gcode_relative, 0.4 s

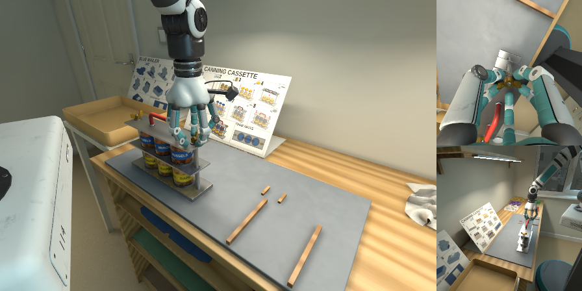R 412 210 1007, 0 0 -100, -98 21 0, 38, tips 0 -27 147, 26 -9 147, 16 22 146, -16 22 146, -26 -8 147. Base. Camera 227 -247 1252, 43 76 -48, 87 -49 -1

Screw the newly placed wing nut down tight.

G91 G1 X0.0 Y0.0 Z0.0 A0.0 B0.0 C0.0 S27.8
M100 (thumb) 0.0 6.6 0.0
M100 (index) -6.0 2.8 0.0
M100 (middle) -3.9 -5.3 -0.3
M100 (ring) 4.4 -4.9 -0.3
M100 (little) 6.7 1.9 0.0
